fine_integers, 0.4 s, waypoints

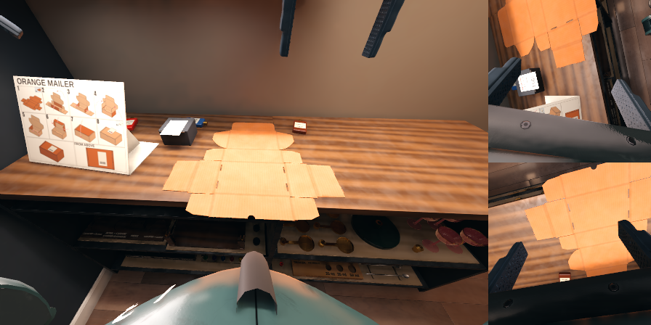R 404 -99 1292, 0 0 -100, 0 100 0, 110. L 322 339 1283, 32 -47 -82, -75 40 -53, 110. Base. Head 3 42. Camera 113 4 1328, 74 4 -67, 5 -100 0
40437,-9939,129206,19,31413,19,11000,32249,33918,128314,-14116,25789,-9238,11000,0,0,0,508,7327

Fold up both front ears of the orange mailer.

40441,-9945,129234,14,31412,12,11000,34870,35121,123303,-20546,22904,-12048,11000,-7,-6,0,512,7304
